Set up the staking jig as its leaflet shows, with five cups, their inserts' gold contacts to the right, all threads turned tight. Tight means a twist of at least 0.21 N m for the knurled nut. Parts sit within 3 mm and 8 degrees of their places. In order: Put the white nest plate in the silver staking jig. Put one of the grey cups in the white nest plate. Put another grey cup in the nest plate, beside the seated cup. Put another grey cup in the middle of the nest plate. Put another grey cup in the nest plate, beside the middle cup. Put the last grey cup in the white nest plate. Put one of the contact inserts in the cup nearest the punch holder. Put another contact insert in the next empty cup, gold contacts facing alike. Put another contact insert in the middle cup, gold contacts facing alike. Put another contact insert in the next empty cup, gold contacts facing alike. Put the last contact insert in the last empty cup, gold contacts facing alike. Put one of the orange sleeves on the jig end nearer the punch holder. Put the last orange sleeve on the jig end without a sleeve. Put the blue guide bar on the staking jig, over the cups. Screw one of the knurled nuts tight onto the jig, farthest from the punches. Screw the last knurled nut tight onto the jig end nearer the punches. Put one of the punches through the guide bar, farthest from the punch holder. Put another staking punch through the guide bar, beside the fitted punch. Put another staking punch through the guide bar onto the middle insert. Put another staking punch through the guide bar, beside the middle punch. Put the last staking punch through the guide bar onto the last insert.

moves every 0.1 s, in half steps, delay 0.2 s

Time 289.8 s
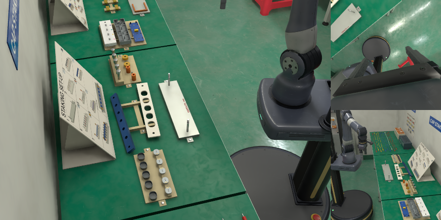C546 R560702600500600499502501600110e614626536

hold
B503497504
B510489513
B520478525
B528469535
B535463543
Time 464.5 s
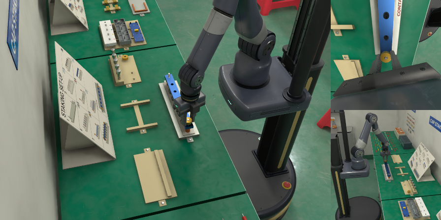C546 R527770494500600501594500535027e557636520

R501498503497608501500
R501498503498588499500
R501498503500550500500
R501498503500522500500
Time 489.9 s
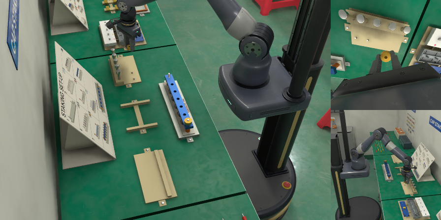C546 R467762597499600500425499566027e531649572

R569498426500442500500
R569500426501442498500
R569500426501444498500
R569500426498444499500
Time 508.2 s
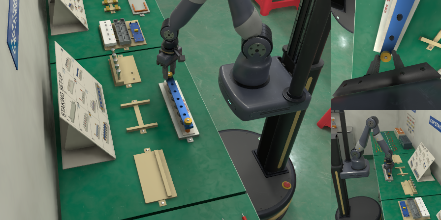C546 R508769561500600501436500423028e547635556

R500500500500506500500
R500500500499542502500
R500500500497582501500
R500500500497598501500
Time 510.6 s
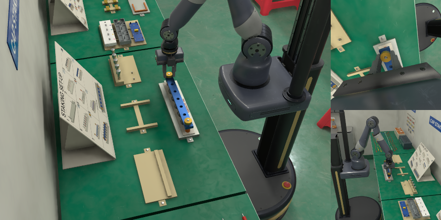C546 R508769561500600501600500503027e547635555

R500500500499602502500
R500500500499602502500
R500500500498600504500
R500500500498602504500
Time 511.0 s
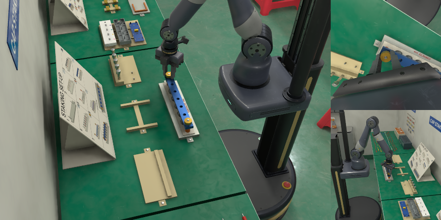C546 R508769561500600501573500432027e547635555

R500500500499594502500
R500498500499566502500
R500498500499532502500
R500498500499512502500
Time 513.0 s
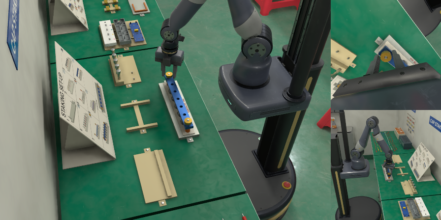C546 R508769561500600500600500501037e547635556

R500498500502398501500
R502498501500398500500
R502500501501400498500
R500500500501400498500
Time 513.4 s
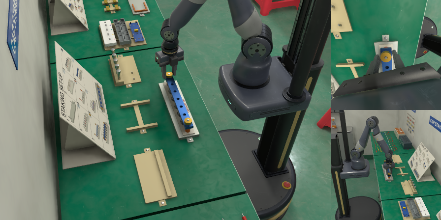C546 R508769561499600500577500564037e547635556

R500500500503398499500
R502500501502398501500
R502498501500400500500
R500498500501400498500
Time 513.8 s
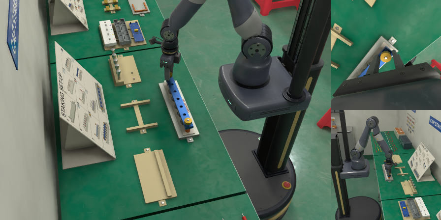C546 R508769561499600500501500600037e547635556

R500500500503400499500
R500500500502400501500
R502500501500400500500
R502498501501398498500
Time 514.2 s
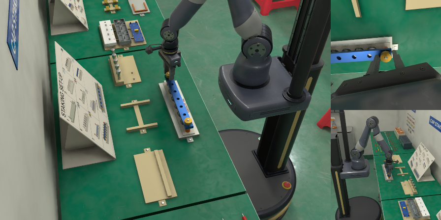C546 R508769561499600500438499578037e547635556

R500498500503398499500
R500500500502400501500
R502500501500400500500
R502500501501398498500
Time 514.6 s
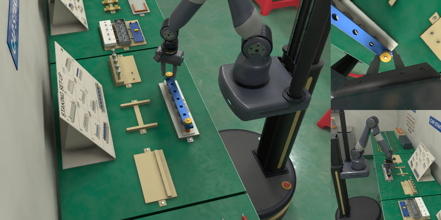C546 R508769561499600500401499513037e547635556

R500500500503398499500
R500500500502400501500
R502498501500418500500
R502498501500452500500
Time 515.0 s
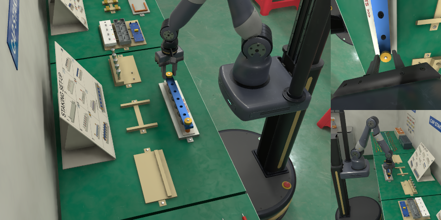C546 R508769561500600500421500439037e547635556

R500500500500478500500
hold
hold
R502498501500500500463
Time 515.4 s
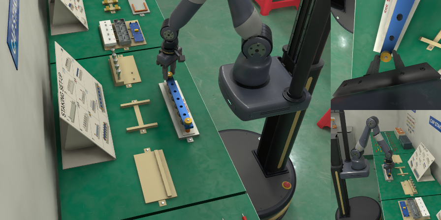C546 R508769561500600500437500423037e547635556

hold
hold
hold
R500500500500508500500
R500500500500544500500
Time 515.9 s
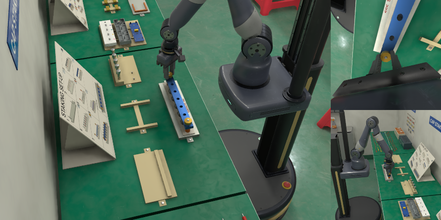C546 R508769561500600500437500422027e547635556

R500500500499582502500
R500500500499598502500
R500500500499600502500
R500500500497600501500
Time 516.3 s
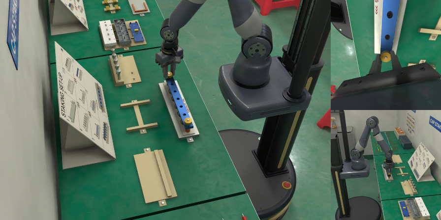C546 R508769561500600501411500455027e547635555

R500500500497602501500
R500500500499602502500
R500500500499604502500
R500500500498600504500
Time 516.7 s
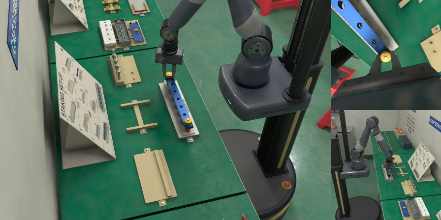C546 R508769561500600501405500530027e547635556

R500500500498602504500
R500500500499600502500
R500500500499600502500
R500500500499600502500
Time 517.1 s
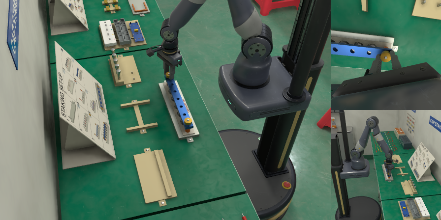C546 R508769561500600500454500589027e547635556

R500500500499602502500
R500500500499602502500
R500500500498600504500
R500500500498600504500
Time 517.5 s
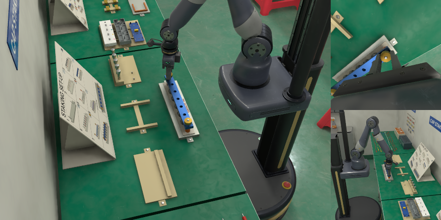C546 R508769561500600501529499596027e547635555

R500500500497602503500
R500500500497602501500
R500500500497602501500
R500500500497602503500
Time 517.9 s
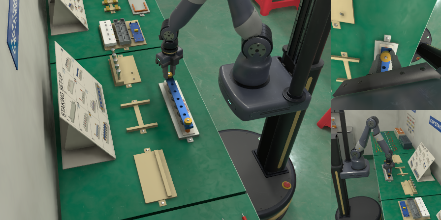C546 R508769561500600501587500549027e547635555

R500500500498600504500
R500500500499604502500
R500500500499602502500
R500500500499600502500
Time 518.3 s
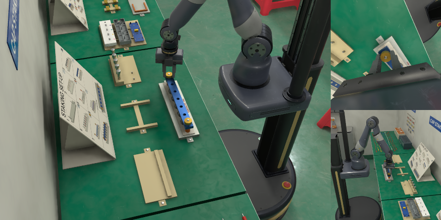C546 R508769561500600500596500473027e547635556

R500500500499600502500
R500500500498602504500
R500500500498594504500
R500500500499564502500
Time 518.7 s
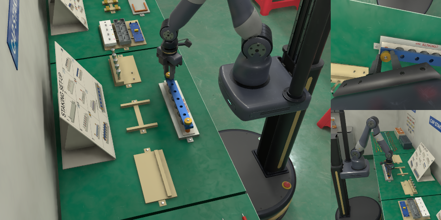C546 R508769561500600501550500413027e547635556

R500500500500534500500
hold
hold
hold
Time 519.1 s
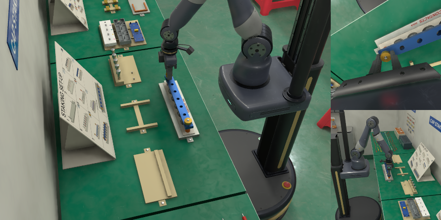C546 R508769561500600500510500400027e547635556

R500500500500500500510
hold
hold
hold
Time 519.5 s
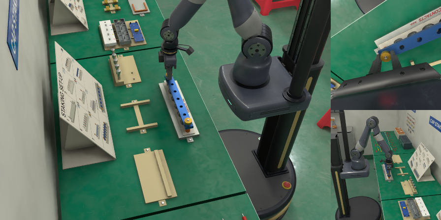C546 R508770561500600500510501400037e547635556

R502500501500478500500
R502500501500436500500
R502498501500408500500
R502498501502400501500
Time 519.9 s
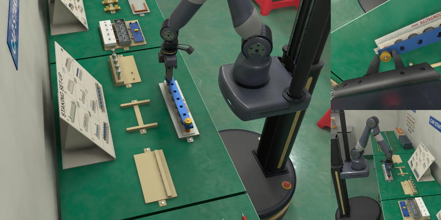C546 R508770561500600500532500405037e547635556

R500500500502398501500
R500500500501398498500
R499500502501400498500
R502500501500400500500
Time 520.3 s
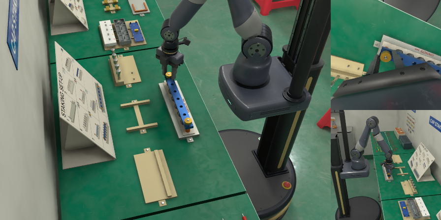C546 R508770561500600500589500454037e547635556

R502498501502400501500
R500498500502398501500
R500500500501400498500
R500500500501400498500
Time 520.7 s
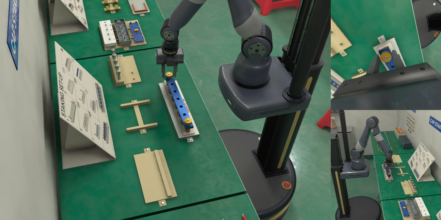C546 R508769561499600500596501529037e547635556

R502500501503400499500
R502500501502400501500
R500498500500400500500
R500498500501398498500
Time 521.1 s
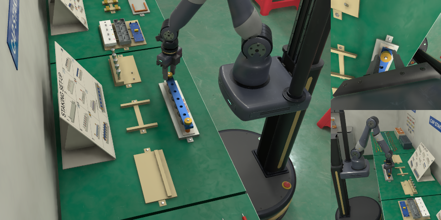C546 R508770561499600500549500587037e547635556

R500500500503398499500
R502500501502400501500
R502500501500400500500
R502498501501398498500
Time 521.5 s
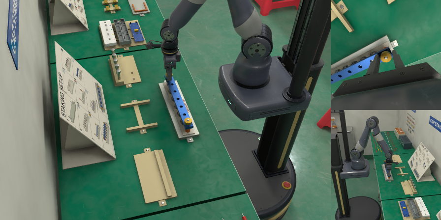C546 R508770561499600500474499596037e547635556

R500500500503398499500
R500500500502400501500
R502500501501400498500
R502498501503400499500
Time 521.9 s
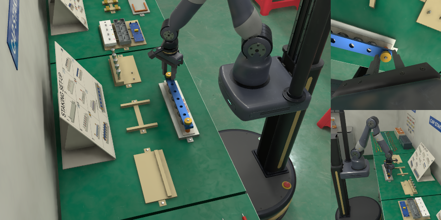C546 R508770561499600500413499550037e547635556

R500498500502420501500
R500500500500452500500
R501500503500478500500
hold
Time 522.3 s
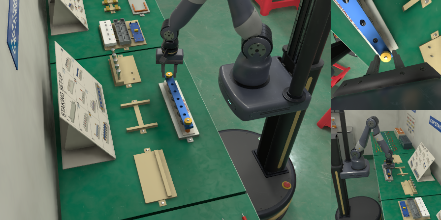C546 R508770561500600500400500493037e547635556

hold
R501500498500500500463
hold
hold
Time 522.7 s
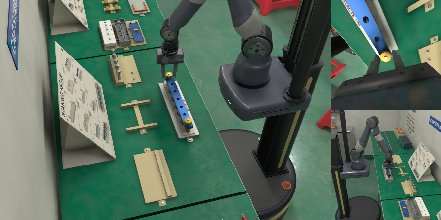C546 R508770561499600500400500490034e547635556

hold
R499498502500508500500
R499498502500544500500
R499498502497582501500
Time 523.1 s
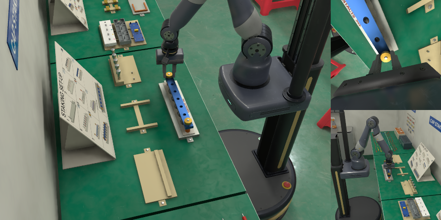C546 R508770561500600501400500493027e547635556

R499498502497598501500
R500498500499600502500
R502498501499602502500
R502498501499600502500
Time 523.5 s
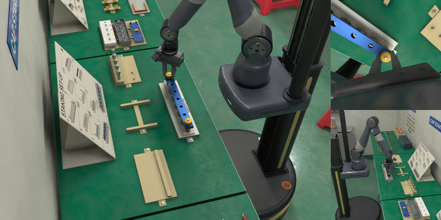C546 R508770561500600500419500558027e547635556

R502498501499600502500
R502500501499598502500
R502500501497600501500
R502500501497602501500
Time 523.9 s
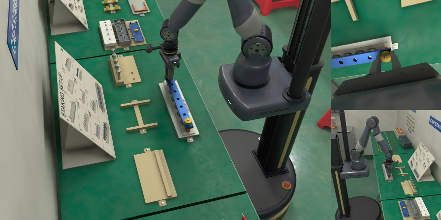C546 R508770561500600501481499598027e547635556

R502500501499600502500
R500500500499600502500
R500498500497602501500
R500498500497602503500
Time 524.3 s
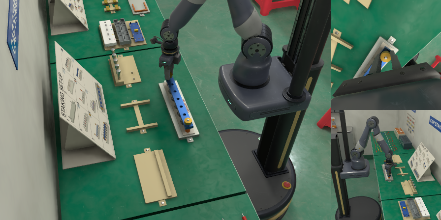C546 R508770561500600501563499578027e547635556

R500498500498602504500
R500500500499600502500
R500500500499600502500
R500500500498596504500
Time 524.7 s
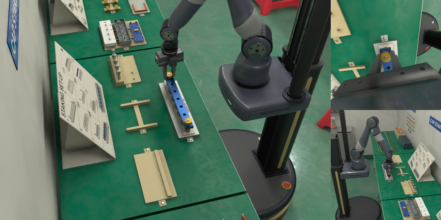C546 R508770561500600501598499522027e546635556

R500500500498566504500
R500500500499534502500
R500498500499514502500
hold
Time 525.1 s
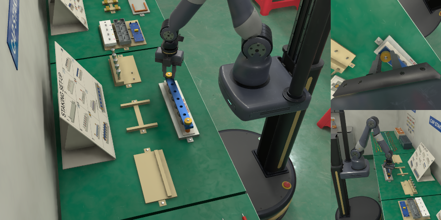C546 R508770561500600501596500471027e546635556

hold
R500498500499524502500
R500498500499548502500
R500498500499556502500
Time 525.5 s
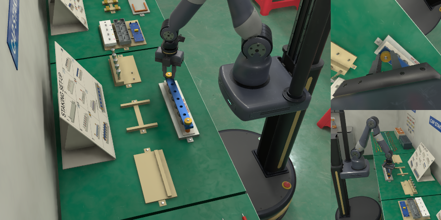C546 R508770561500600501592500462027e547635556

R500498500499558502500
R500498500499558502500
R500498500499554502500
R500498500499534502500
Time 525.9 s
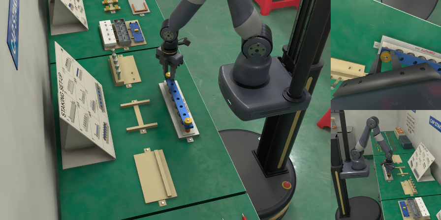C546 R508770561500600501568500427027e546635556

R500498500499512502500
hold
hold
R500498500500502500512
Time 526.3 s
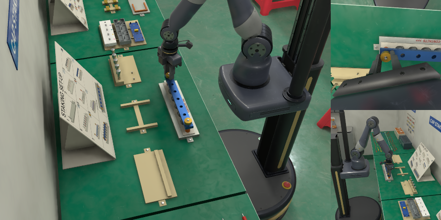C546 R508770561500600500557500418027e547635556

hold
hold
R502500501
hold
hold
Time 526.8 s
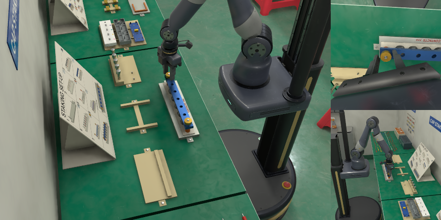C546 R508770561500600500557500418039e547635556

hold
R502484501
R500468500
R497466501
R488470501500496500492
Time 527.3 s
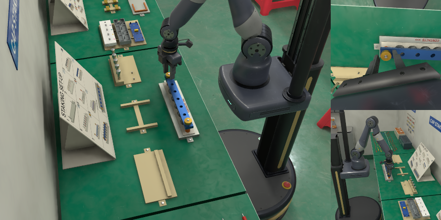C546 R508766561500600500556500417039e550634555

R464480506500484500500
R437490509500468500500
R417498513500450500500
R406498514500436500500
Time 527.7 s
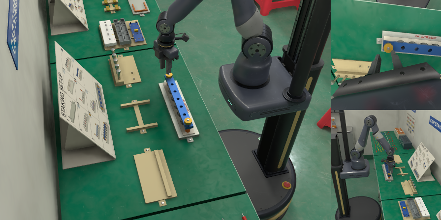C546 R500762562500600500566500425031e549634555

R404498513502428501500
R401498514502424501500
R401498514500424500500
R399498513500426500500
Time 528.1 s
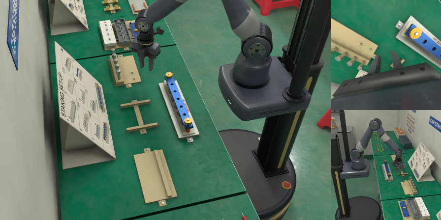C546 R479762565500600500595500470031e537641557

R404498513502436501500
R417500513502450501500
R443504509500468500500
R469508506499484502500
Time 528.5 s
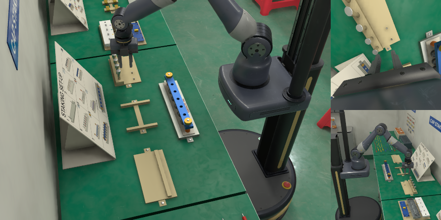C546 R458762568500600500598500518031e525652558

R486506502
R496502500499498502500
hold
hold
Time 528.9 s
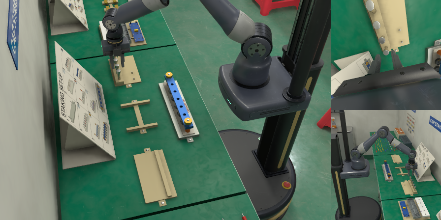C546 R453763568500600500597500526031e522656559

hold
R502500501
hold
R504500500
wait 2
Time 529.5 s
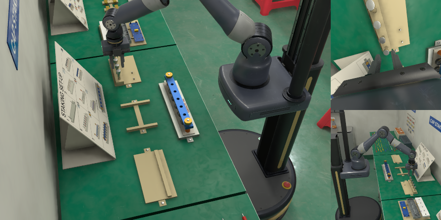C546 R453764568500600500597500526031e522655559

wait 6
R502496501
hold
hold
hold
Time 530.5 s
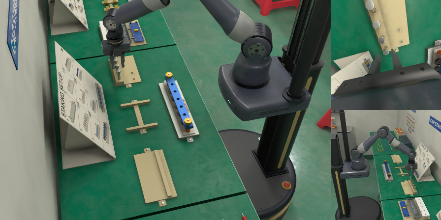C546 R453763568500600500597500526031e522655559

R501506498
R501514498
R502524501503500499500
R502530501
R502528501500500500500
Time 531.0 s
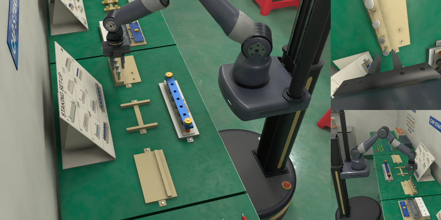C546 R453767568500600500597500526031e521657559

R502520501
R502510501
hold
R502500501
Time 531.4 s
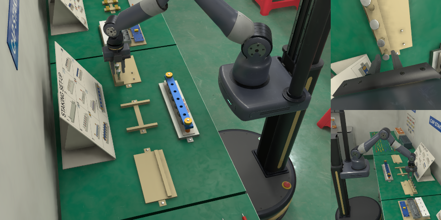C546 R453772568500600500597500526031e519659559

R502498501500500500469
hold
hold
hold
hold
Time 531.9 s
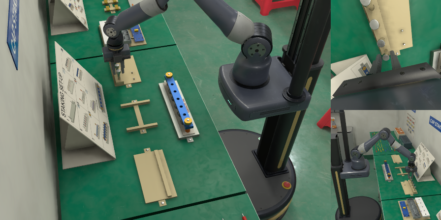C546 R453772568500600500597499526018e519659559

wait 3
R503482499
R503462499
R506440496
R513426491500496500500
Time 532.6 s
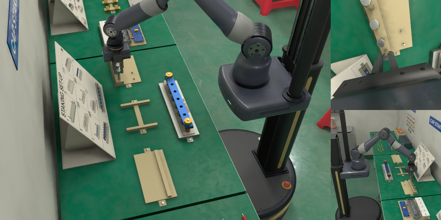C546 R453769568500600501597500526018e520657559

R529438476500480500500
R544456461500460500500
R558478445500438500500
R568490437501420498500
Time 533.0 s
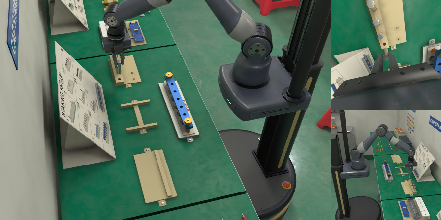C546 R457756564500600501593500536018e529648556

R572496434501410498500
R568498437501406498500
R562500441501406498500
R562500442500404500500
